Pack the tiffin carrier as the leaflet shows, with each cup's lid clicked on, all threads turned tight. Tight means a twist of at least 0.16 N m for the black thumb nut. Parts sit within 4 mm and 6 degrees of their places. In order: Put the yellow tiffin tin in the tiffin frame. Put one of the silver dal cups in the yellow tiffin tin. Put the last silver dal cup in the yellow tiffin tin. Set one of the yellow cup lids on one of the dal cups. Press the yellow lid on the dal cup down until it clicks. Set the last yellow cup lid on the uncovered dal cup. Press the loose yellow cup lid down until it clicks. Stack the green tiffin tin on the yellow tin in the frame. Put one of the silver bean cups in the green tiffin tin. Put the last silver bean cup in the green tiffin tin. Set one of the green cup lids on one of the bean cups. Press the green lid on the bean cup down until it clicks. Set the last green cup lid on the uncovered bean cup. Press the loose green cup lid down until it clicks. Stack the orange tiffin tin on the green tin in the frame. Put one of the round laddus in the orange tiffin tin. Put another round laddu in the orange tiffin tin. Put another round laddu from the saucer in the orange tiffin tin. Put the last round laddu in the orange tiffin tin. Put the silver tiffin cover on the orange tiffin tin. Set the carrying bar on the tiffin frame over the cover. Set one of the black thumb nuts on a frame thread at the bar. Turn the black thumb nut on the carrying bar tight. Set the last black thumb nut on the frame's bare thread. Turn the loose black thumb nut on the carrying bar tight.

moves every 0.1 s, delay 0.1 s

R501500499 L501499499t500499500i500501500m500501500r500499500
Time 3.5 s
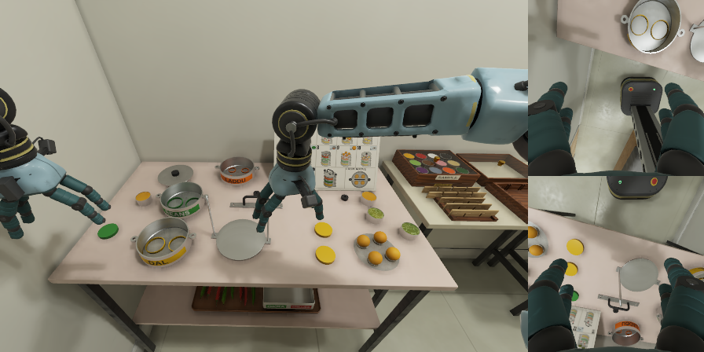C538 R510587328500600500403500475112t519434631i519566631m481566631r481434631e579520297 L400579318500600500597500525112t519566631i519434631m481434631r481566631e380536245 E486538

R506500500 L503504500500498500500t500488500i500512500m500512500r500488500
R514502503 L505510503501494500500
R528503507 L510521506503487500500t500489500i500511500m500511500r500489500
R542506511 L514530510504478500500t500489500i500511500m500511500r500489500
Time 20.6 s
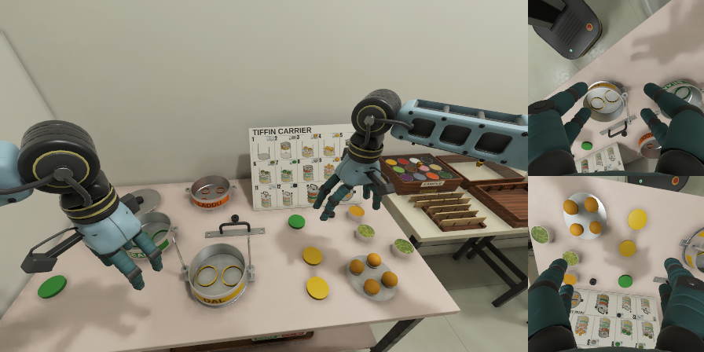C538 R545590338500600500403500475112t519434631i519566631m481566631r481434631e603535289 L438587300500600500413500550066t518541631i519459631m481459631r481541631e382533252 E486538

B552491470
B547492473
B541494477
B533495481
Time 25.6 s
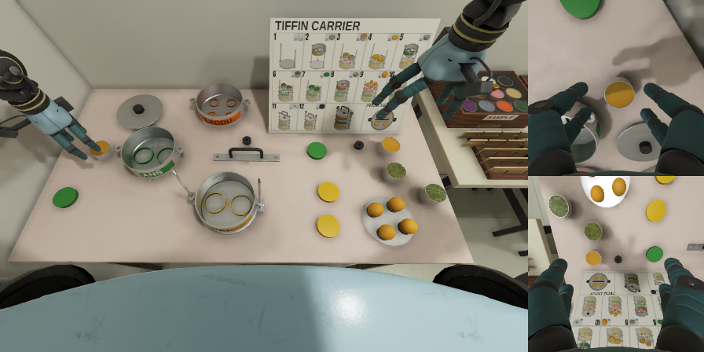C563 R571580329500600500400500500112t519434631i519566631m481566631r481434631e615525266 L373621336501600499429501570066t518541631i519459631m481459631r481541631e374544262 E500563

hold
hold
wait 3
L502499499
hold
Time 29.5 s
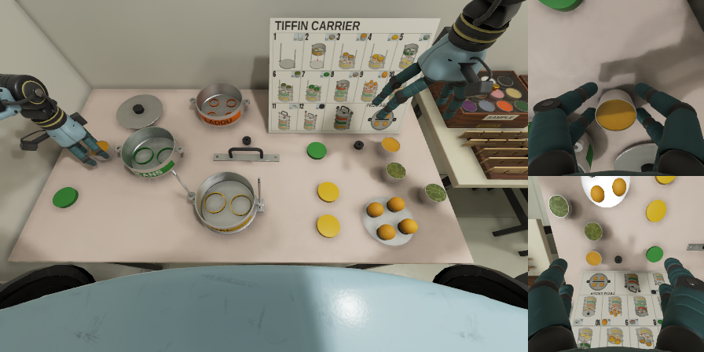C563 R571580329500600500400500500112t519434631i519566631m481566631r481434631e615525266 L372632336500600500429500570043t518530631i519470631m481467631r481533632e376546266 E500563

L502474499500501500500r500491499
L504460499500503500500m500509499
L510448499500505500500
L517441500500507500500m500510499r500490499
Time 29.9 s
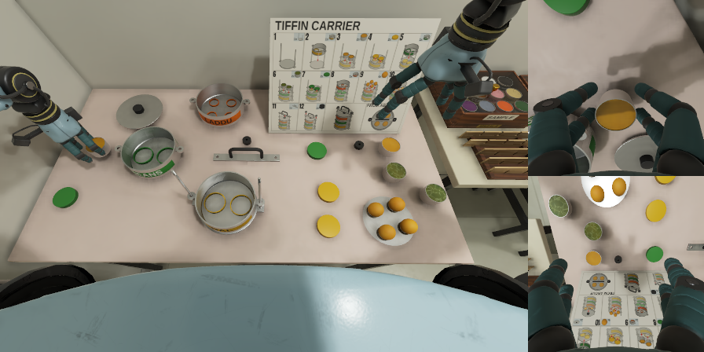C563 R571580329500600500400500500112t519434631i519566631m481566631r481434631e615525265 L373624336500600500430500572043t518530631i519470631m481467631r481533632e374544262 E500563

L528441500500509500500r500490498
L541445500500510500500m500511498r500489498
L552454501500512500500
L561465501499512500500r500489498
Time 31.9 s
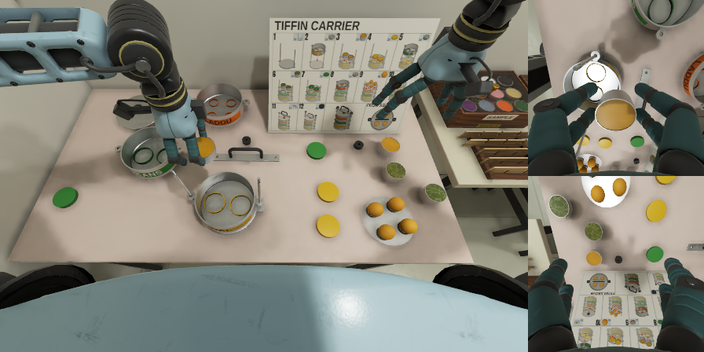C563 R571580329500600500400500500112t519434631i519566631m481566631r481434631e614525266 L464593309499600501497499600043t518530631i519470631m481468631r481532631e393528286 E500563

L534539467499509499500r500482496
L524547475499508499500m500519496e524515521
L514547484499506498500e518517515
L507541491r500481495
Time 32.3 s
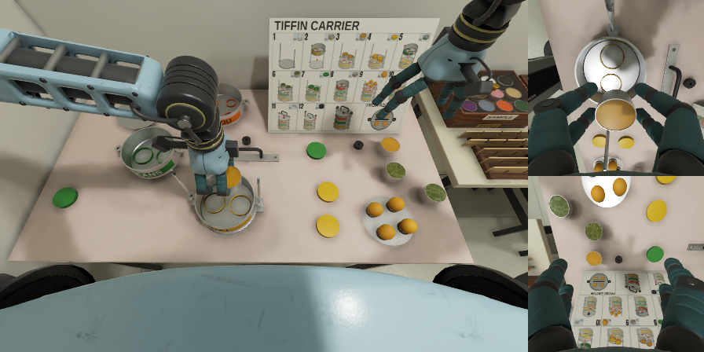C563 R571580329500600500400500500112t519434631i519566631m481566631r481434631e614525266 L474605299499600500507500600043t518530631i519470631m481468631r481532631e402532294 E500563

L502529495m500520495
L500516497
Lr500480495
Lm500521495
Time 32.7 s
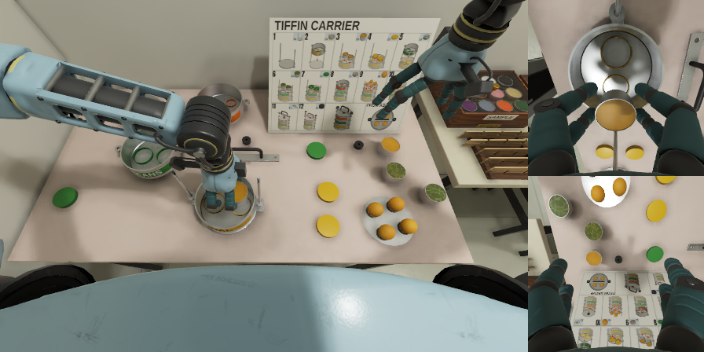C563 R571580329500600500400500500112t519434631i519566631m481566631r481434631e614525265 L476614298500600500509500600043t518530631i519470631m481468631r481532631e403535295 E500563

L500500499
Lm500522495
L500501499r500479495
L500506499
L501513499m500523494
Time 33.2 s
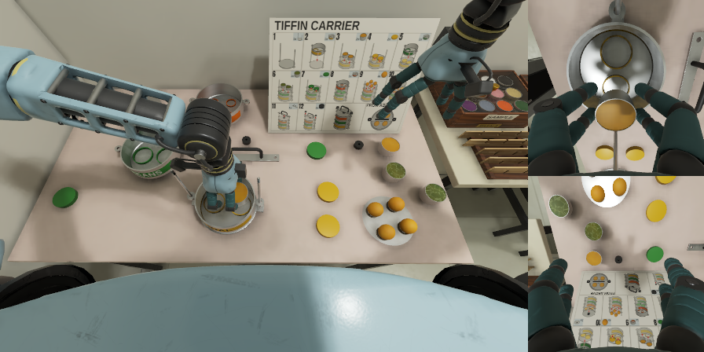C563 R571580329500600500400500500112t519434631i519566631m481566631r481434631e614525266 L476615298500600500509500600043t518530631i519470631m481468631r481532631e403535295 E500563

L501522499r500478495
L501528499
L500529499m500524494
L499526499r500477494
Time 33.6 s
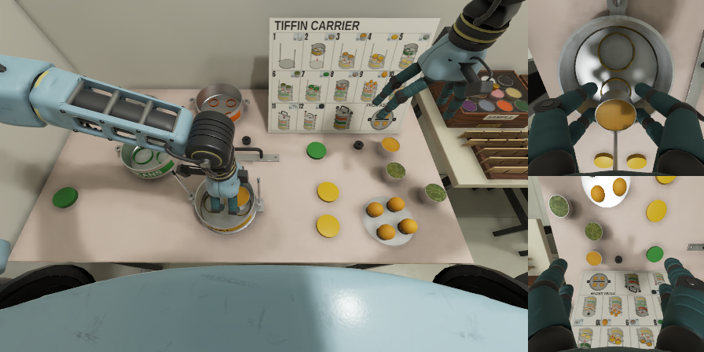C563 R571580329500600500400500500112t519434631i519566631m481566631r481434631e614525266 L476623298500600500509500600043t518530631i519470631m481468631r481532631e405540297 E500563

L499521499
L499516499m500524493
L499510499m500525493r500476494
Lt500507500i500493500m500519495r500482496
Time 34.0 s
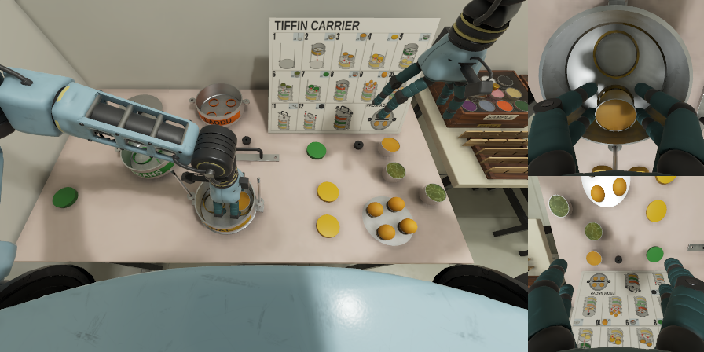C563 R571580329500600500400500500112t519434631i519566631m481566631r481434631e614525265 L476629298500600500509500600043t518530631i519470631m481468631r481532631e406543297 E500563

Lt500512500i500488500m500512497r500489498
Lm500510498r500491498
Lm500508498r500493498
Lm500507499r500494499
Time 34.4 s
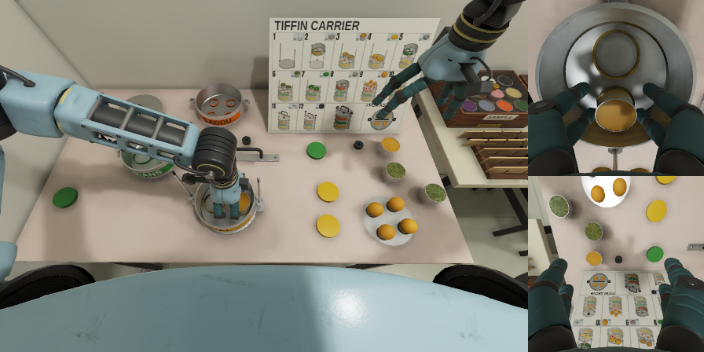C563 R571580329500600500400500500112t519434631i519566631m481566631r481434631e614525266 L476630298500600500509500600065t518541631i519460631m481468631r481533631e406543297 E500563

L500500499i500498500m500505499r500496499
Lm500503499r500498499
Lm500501499r500499500
Lm500499500r500501500
Lm500498500r500502500
Lm500497500r500503500
Lm500495500r500505500
Lm500493501r500506501
hold
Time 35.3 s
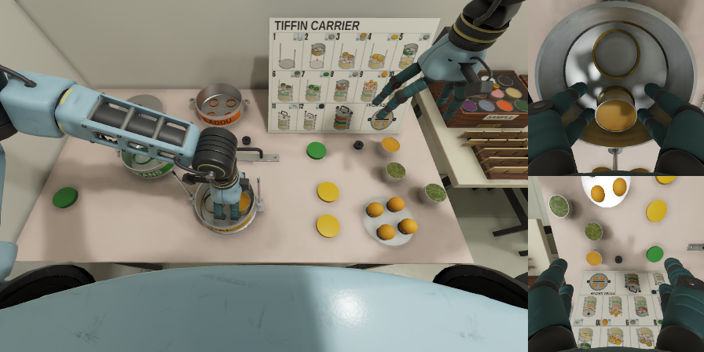C563 R571580329500600500400500500112t519434631i519566631m481566631r481434631e614525266 L476630298500600500509500600067t518541631i519458631m481463631r481537631e406543297 E500563

Lm500496500r500504500
hold
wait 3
L499500499
L498500499
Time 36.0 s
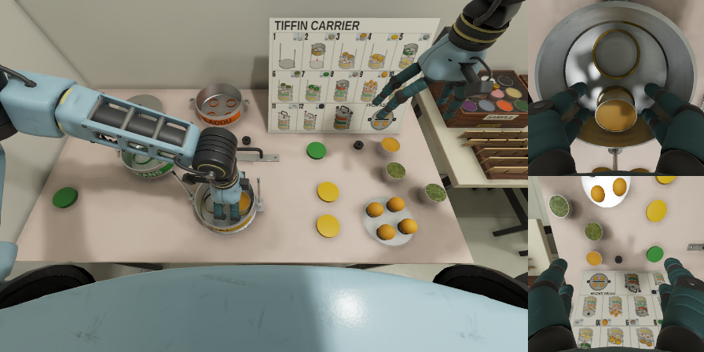C563 R571580329500600500400500500112t519434631i519566631m481566631r481434631e614525266 L476630298500600500509500600067t518541631i519458631m481458631r481542631e406543297 E500563

hold
L498500499
hold
hold
hold
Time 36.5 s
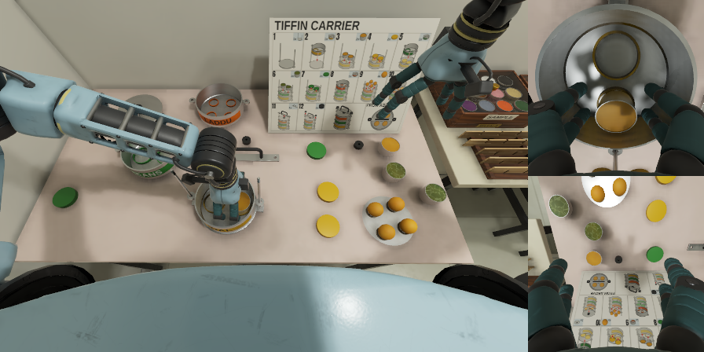C563 R571580329500600500400500500112t519434631i519566631m481566631r481434631e614525266 L476630298500600500509500600067t518541631i519458631m481458631r481542631e406543297 E500563

R502506501500501500500t500512500i500488500m500488500r500512500 L499491499
R506514503500502500500 L499481499
R512526505500504500500t500511500i500489500m500489500r500511500 L499465499
R517535507500506500500t500510499i500490499m500490499r500510499 L499453499e492474493
R521545510501509500500t500511500i500490500m500490500r500510500 L496442499e488468489
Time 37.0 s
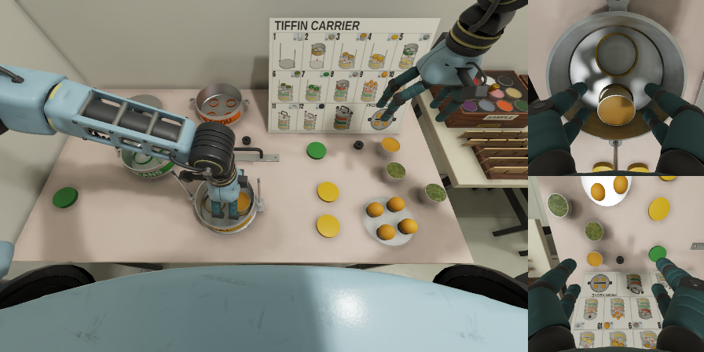C563 R574585330500600500400500503091t519447631i519554632m481554632r481446632e615528266 L476623298500600500509500600067t518541631i519458631m481458631r481542631e404539296 E500563

R524552512501512500500t500511500i500489500m500489500r500511500e502519505 L493435500500500501500
R525556512501513500500t500505500e501520507 L486433501
R526557512501513499500t500518498i500472497m500472497r500528497 L480436501
R524554511501511499500t500505500i500494500m500494500r500506500 L472444502
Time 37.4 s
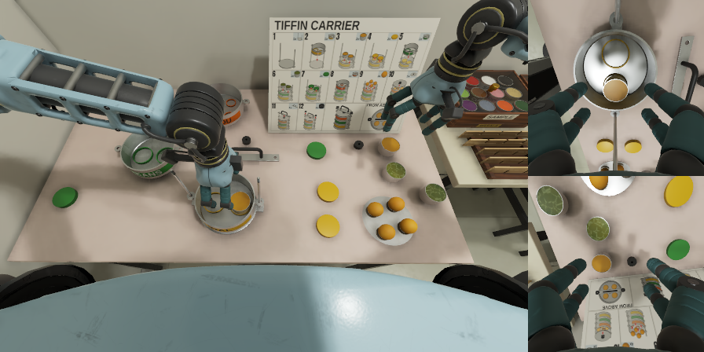C563 R581602335499600499401499515068t519458631i519542632m481542632r481458632e615534268 L473603298500600501509499600067t518542631i519458631m481458631r481542631e398528290 E500563

R521548510501509499500t500498500i500503500m500503500r500497500e497518510 L465454503
R515539507501506500500e497516509 L456465505
R510530504i500507500m500507500r500493500e498513506 L448476507
R505518502e498508505 L441488508
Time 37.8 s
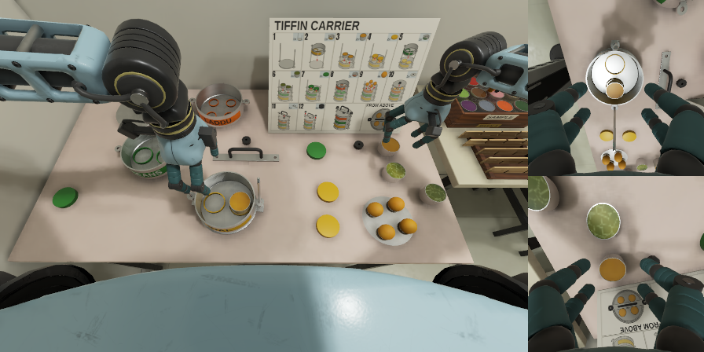C563 R588617338500600499403500525063t519460631i519539632m481539632r481461632e614539270 L462588300500600501509499600067t518542631i519458631m481458631r481542631e386527278 E500563

L435499508
L432508508
L430515508
L429518508
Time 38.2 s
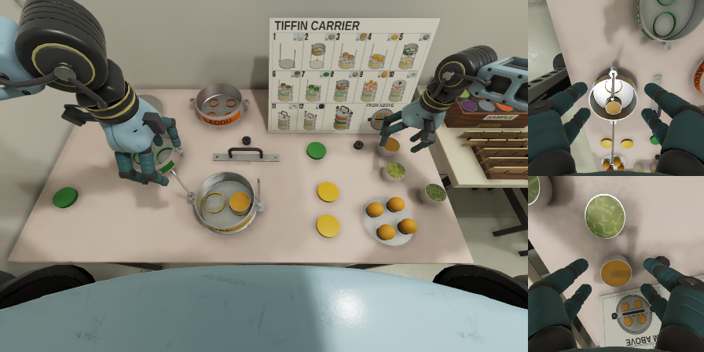C563 R589621338500600500403499525065t519459631i519541631m481541631r481459631e615540271 L442587303501600500509500600067t518542631i519458631m481458631r481542631e374535262 E500563

L429519509
L429520509
L430520508
L433519507
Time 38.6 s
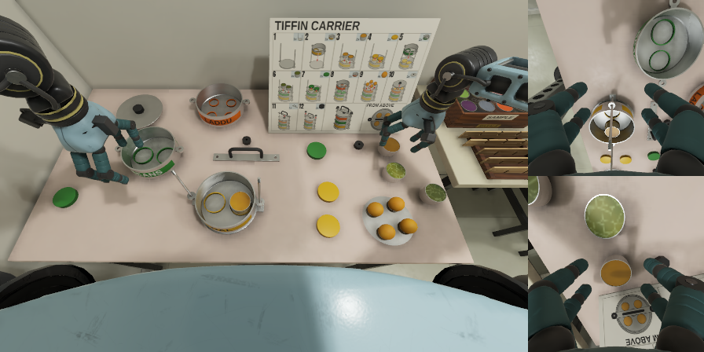C563 R589621338500600500403500525065t519459631i519541631m481541631r481459631e615540271 L419593306501600500509500600067t518542631i519458631m481458631r481542631e369543246 E500563

L439517507
L450514506
L462511504
L476507502
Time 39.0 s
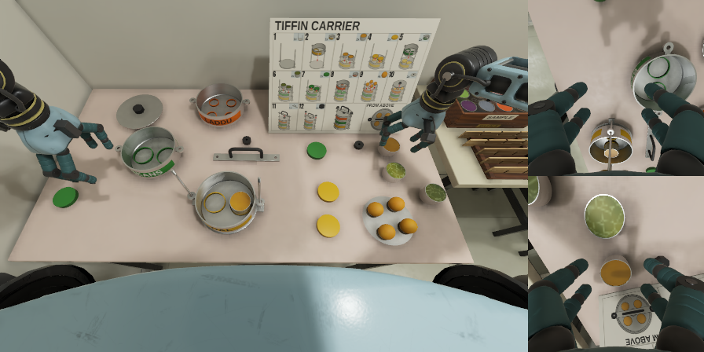C563 R589621339500600500403500525065t519459631i519541631m481541631r481459631e615540271 L401599309501600500509500600067t518542631i519458631m481458631r481542631e369546239 E500563

L488503500
hold
hold
hold
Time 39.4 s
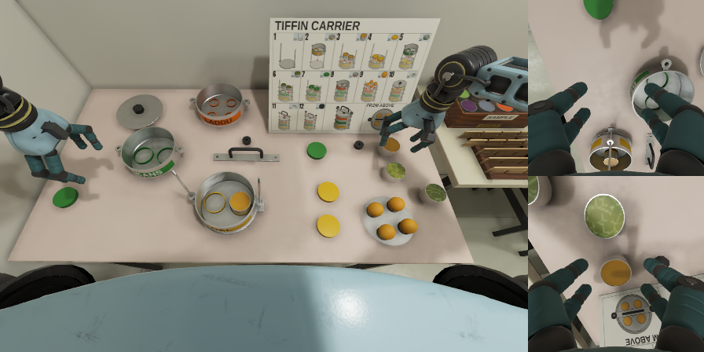C563 R589621339500600500403500525065t519459631i519541631m481541631r481459631e615540271 L396600309500600500509500600067t518542631i519458631m481458631r481542631e369546238 E500563

hold
hold
hold
L501499499
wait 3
R500508499
R500516499
R500523499
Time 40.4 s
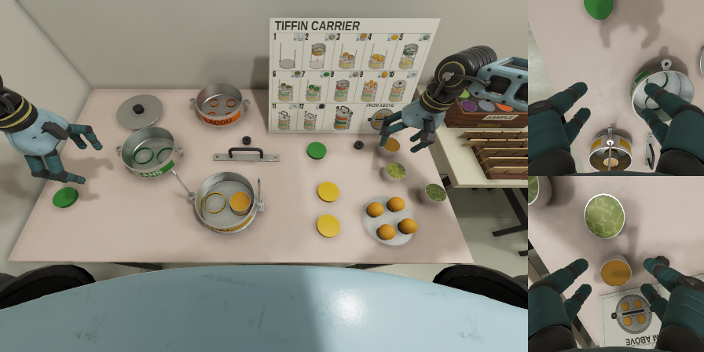C563 R589622339500600500403500525066t519459631i519541631m481541631r481459631e614540271 L396600309500600500509500600067t518542631i519458631m481458631r481542631e369546238 E500563

R501525499
R500523499
R500519498
R500512498 L500500499
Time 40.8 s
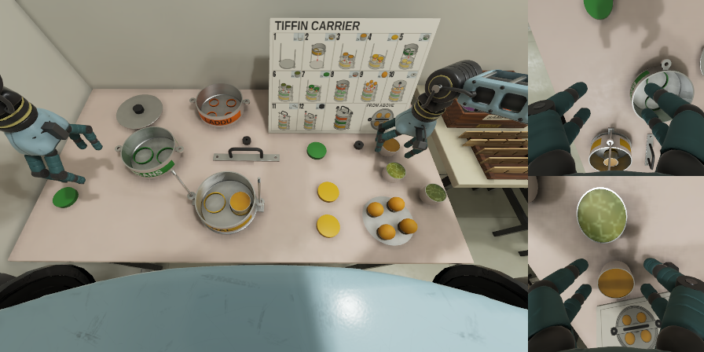C563 R589630339500600500403500525066t519459631i519541631m481541631r481459631e613543273 L396600309500600500509500600067t518542631i519458631m481458631r481542631e369546238 E500563

hold
hold
Rt500506500i500495500m500495500r500505500
Rt500502500i500498500m500498500r500502500
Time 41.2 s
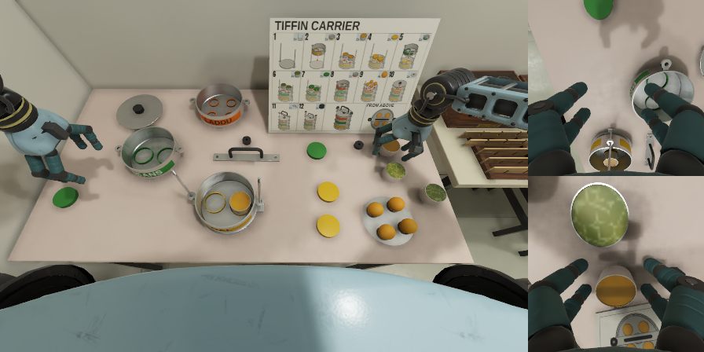C563 R589632338500600500403500525065t519459631i519541631m481541631r481459631e613543273 L396600309500600500509500600067t518542631i519458631m481458631r481542631e369546238 E500563

Rt500507499i500490499m500490499r500510499
Rt500505500i500495500m500495500r500505500
Rt500505500i500495500m500495500r500505500
Rt500501500
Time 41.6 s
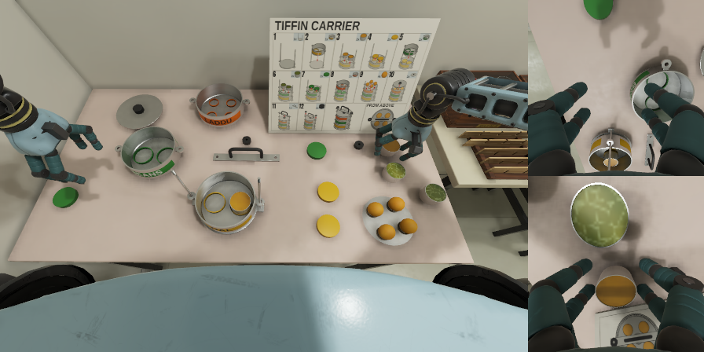C563 R589632338500600500403500525051t519466631i519534631m481534631r481466631e613543273 L396600309500600500509500600067t518542631i519458631m481458631r481542631e369546238 E500563

Rt500506499i500490498m500489498r500511498
Rt500511498i500481496m500480496r500520496
Rt500514497i500478494m500476494r500524494
Rt500498501i500505501m500497500r500503500
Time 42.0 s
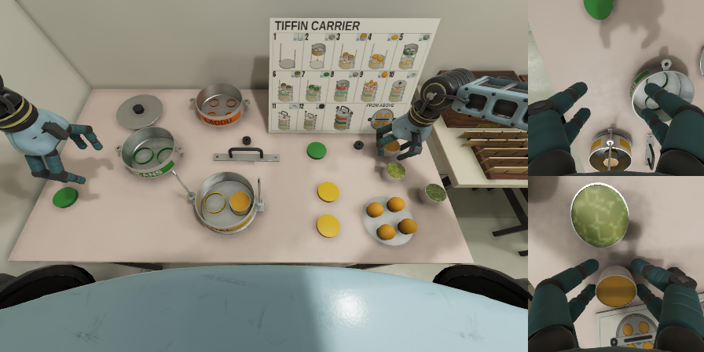C563 R589632338500600500403500525025t519477629i519518628m481532631r481468631e613543273 L396600309500600500509500600067t518542631i519458631m481458631r481542631e369546238 E500563

Rt500493502
hold
Rm500496500r500505500
Rm500495500
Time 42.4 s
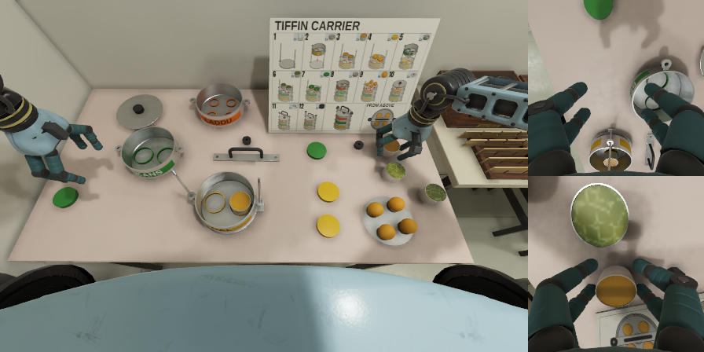C563 R589632338500600500403500525043t519470631i519529631m481533631r481467631e613543273 L396600309500600500509500600067t518542631i519458631m481458631r481542631e369546238 E500563

Rm500494499r500506499
Rr500506499
Rm500493499r500507499
R500496500m500492499
R500488500r500508499
R496481500m500491499
R489479499500498500500r500509499
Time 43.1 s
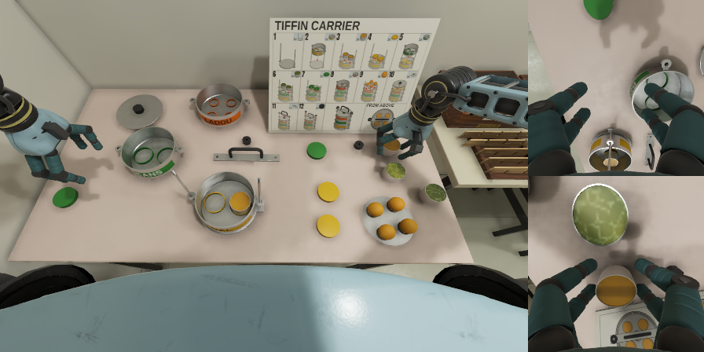C563 R589630338500600500403500525044t519470631i519530631m481533631r481467631e613543273 L396600309500600500509500600067t518542631i519458631m481458631r481542631e369546238 E500563

R477481499500494499500m500491499
R463484500500490499500m500490499r500510499
R450486501500486500500r500511498
R439488501500482500500m500489498e480491526
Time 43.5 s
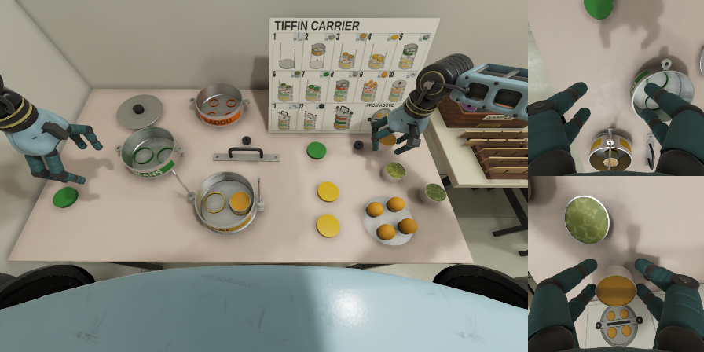C563 R581625339500600500402500519044t519470631i519530631m481532632r481467631e613541274 L396600309500600500509500600067t518542631i519458631m481458631r481542631e369546238 E500563

R434489500500479500500r500512498
R431490500500476500500m500488498
R430491498500474501500r500512498
R430491497500472501500m500487498r500513498
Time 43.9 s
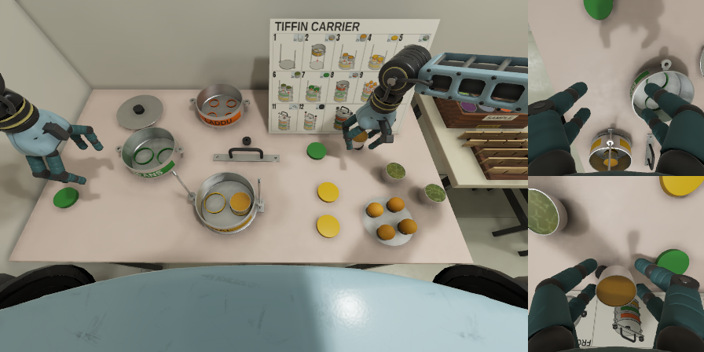C563 R557621339501600500400501491044t519470631i519530631m481532632r481468631e604538285 L396601309500600500509500600067t518542631i519458631m481458631r481542631e369546238 E500563

R430491494500470501500
R431491491500469501500m500487497e461495528
R432491487500468501500m500486497r500514497
R433491484500468501500
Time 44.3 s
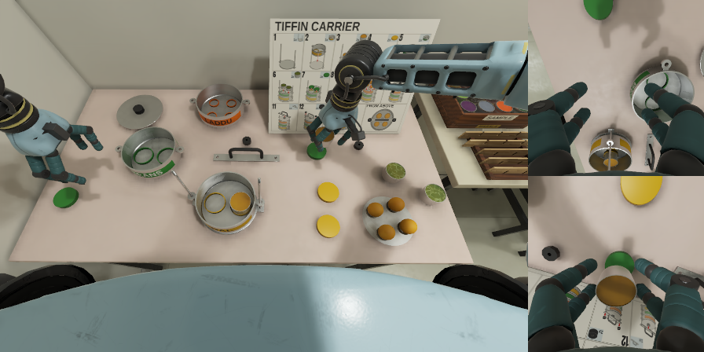C563 R534618337501600500409501458044t519470631i519530631m481532631r481468631e592537294 L397600309500600500509500600067t518542631i519458631m481458631r481542631e369546238 E500563

R434491479500468501500m500486497r500515497 L501499499
R435492475500468500500m500485497
R437491471500468500500r500516497
R439492467500469501500
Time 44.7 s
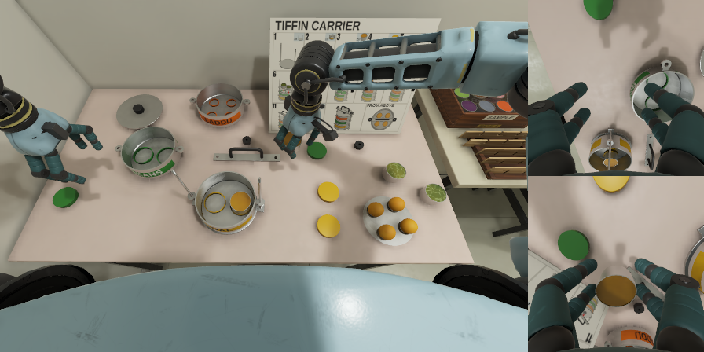C563 R513616330501600500430501428044t519470631i519530631m481532631r481468631e579536300 L397600309500600500509500600067t518542631i519458631m481458631r481542631e369546238 E500563

R441491463500470501500m500484496
R443492460500471501500r500517496
R445492458500472501500m500483496
R445493457500474501500r500518496
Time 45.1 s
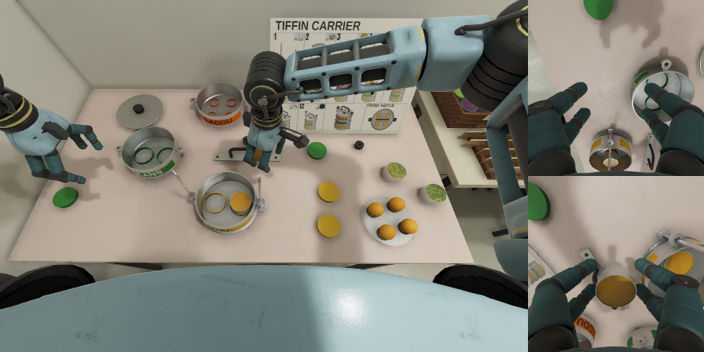C563 R496613320501600500454501411044t519470631i519530631m481532631r481468631e569535303 L397600309500600500509500600067t518542631i519458631m481458631r481542631e369546238 E500563

R446493457500476501500
R448495458500479501500m500482496e450498499
R453497461500482500500r500519496e454500497
R461500467500486500500e460503496
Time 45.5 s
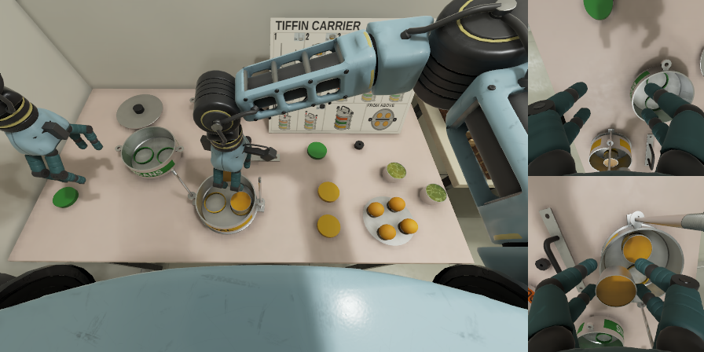C563 R476611305501600501482501402044t519470631i519530631m481532631r481468631e550535304 L397600309500600500509500600067t518542631i519458631m481458631r481542631e369546238 E500563

R472505476499491501500m500481495e472507497
R484511485499495501500r500520495
R493513493
Rm500480495r500521495
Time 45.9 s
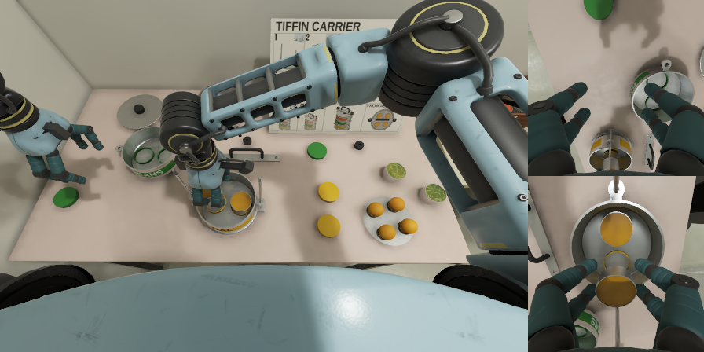C563 R469614299501600500490500400044t519470631i519530631m481532631r481468631e543537303 L397600309500600500509500600067t518542631i519458631m481458631r481542631e369546238 E500563

R500504499
R501501499
Rm500479495r500522494
hold
hold
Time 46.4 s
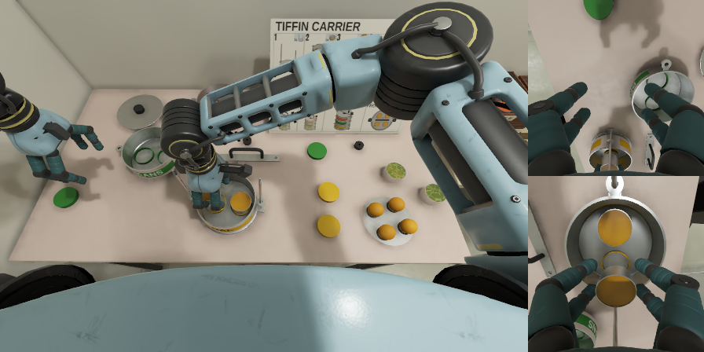C563 R469616298500600500490500400044t519470631i519530631m481532631r481468631e542538303 L397601309500600500509500600067t518542631i519458631m481458631r481542631e369546238 E500563

Rm500478495r500523494
R502499499
hold
Rm500477495r500524494
R502499500
Rm500477494
Rm500476494r500524493
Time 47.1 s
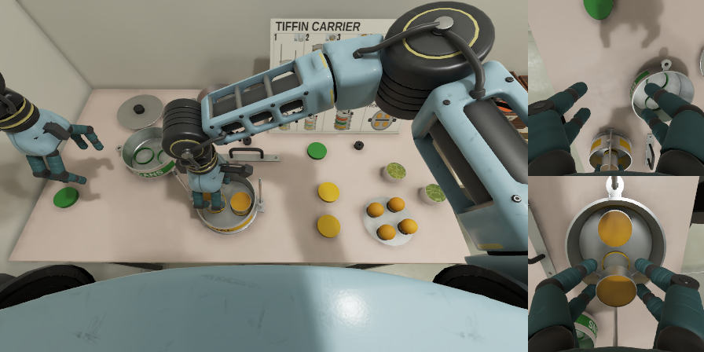C563 R469616299500600500490500400044t519470631i519530631m481532631r481468631e542538303 L397600309500600500509500600067t518542631i519458631m481458631r481542631e369546238 E500563

R501499499r500525493
R501500499
R500506498m500475493
R500513498
R500521499m500474493r500526493
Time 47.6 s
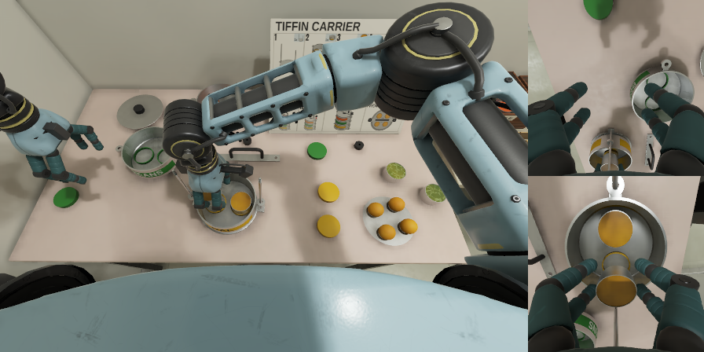C563 R469618299500600500490500400044t519470631i519530631m481532631r481468631e541539303 L397600309500600500509500600067t518542631i519458631m481458631r481542631e369546238 E500563

R501526499
R501527499
R501524499501500501500m500473492
R501519499r500527492
